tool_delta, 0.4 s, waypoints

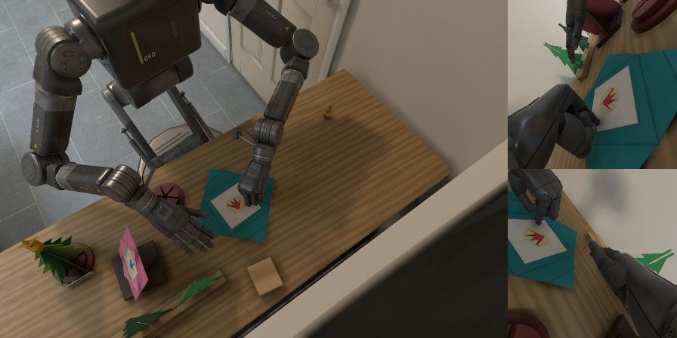R -169 879 263, 16 98 -14, 87 -21 -45, 25, tips 61 101 75, 24 137 104, 4 144 110, -17 142 101, -41 120 88. L 15 914 362, 11 92 -38, 52 27 81, 0, tips 21 -44 80, 18 -46 124, 6 -44 74, -10 -40 66, -22 -38 59. Camera 928, 2 89 46, 100 -2 0

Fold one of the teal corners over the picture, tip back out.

R500500500499500500475t462446506i493415522m502399464r507398470l518418476 L504505508498501500500t500500500i500498500m500500500r500500499l500500500
